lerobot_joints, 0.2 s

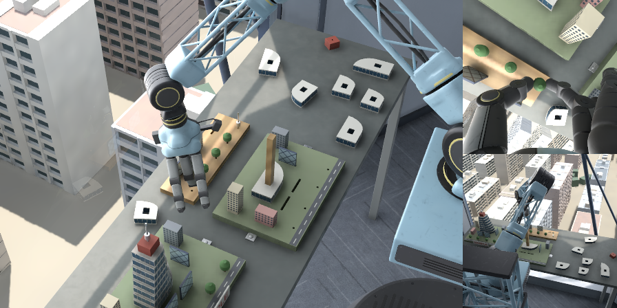R joints 22 55 45 97 -42 60 -76, 698 86 88, -21 -4 -98, -43 90 6, 19, tips 0 -23 176, 30 113 167, 0 20 178, -30 111 168. Torso joints 500. Base. Camera 98 1195 1466, 28 -63 -72, -91 -41 0
{"j1.pos": 22.5, "j2.pos": 55.4, "j3.pos": 44.5, "j4.pos": 96.9, "j5.pos": -41.7, "j6.pos": 59.7, "j7.pos": -76.5, "grip.pos": 13, "thumb_x.pos": 0.0, "thumb_y.pos": -22.9, "thumb_z.pos": 175.6, "index_x.pos": 30.3, "index_y.pos": 112.6, "index_z.pos": 167.0, "middle_x.pos": 0.0, "middle_y.pos": 19.9, "middle_z.pos": 178.0, "ring_x.pos": -30.3, "ring_y.pos": 110.8, "ring_z.pos": 167.9, "t1.pos": 499.7, "forward.pos": 0.0, "left.pos": 0.0, "turn_left.pos": 0.0}

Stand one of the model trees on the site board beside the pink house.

{"j1.pos": 25.9, "j2.pos": 49.2, "j3.pos": 48.4, "j4.pos": 103.5, "j5.pos": -39.3, "j6.pos": 60.4, "j7.pos": -75.2, "grip.pos": 3, "thumb_x.pos": 0.0, "thumb_y.pos": -20.1, "thumb_z.pos": 174.8, "index_x.pos": 30.3, "index_y.pos": 111.6, "index_z.pos": 167.0, "middle_x.pos": 0.0, "middle_y.pos": 14.8, "middle_z.pos": 176.4, "ring_x.pos": -30.3, "ring_y.pos": 107.9, "ring_z.pos": 169.9, "t1.pos": 499.6, "forward.pos": 0.0, "left.pos": 0.0, "turn_left.pos": 0.0}
